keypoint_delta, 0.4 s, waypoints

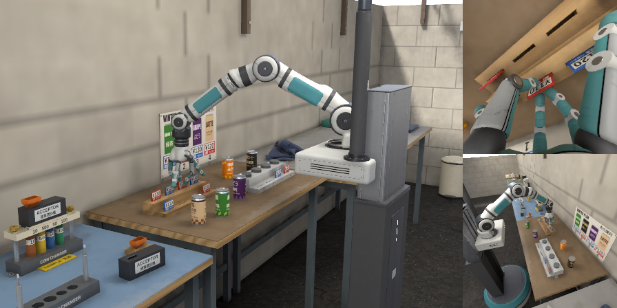R -202 579 2110, 0 100 0, -88 0 48, 18, tips 0 -16 146, 113 -37 129, 10 14 147, -10 14 147, -109 -35 133. Base. Camera 656, 0 21 98, 100 0 0

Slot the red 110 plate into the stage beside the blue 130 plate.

R500500500485499509515499492t500508500i501500499m495493499r505493500l496499496
